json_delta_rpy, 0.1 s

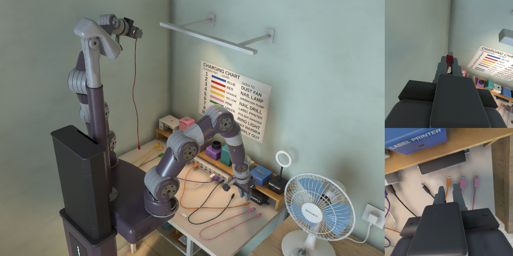R 469 -299 60, 29 -4 -96, -10 -100 1, 22. L 379 317 675, 87 28 -42, 26 -96 -11, 15. Base. Camera -642 -956 1154, 64 57 -51, 69 -73 4

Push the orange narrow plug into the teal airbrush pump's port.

{"right": {"position": {"x": 0.8, "y": 0.5, "z": -2.9}, "rotation": {"roll": 0.0, "pitch": 0.0, "yaw": -1.5}}, "left": {"grip": 0.00}}
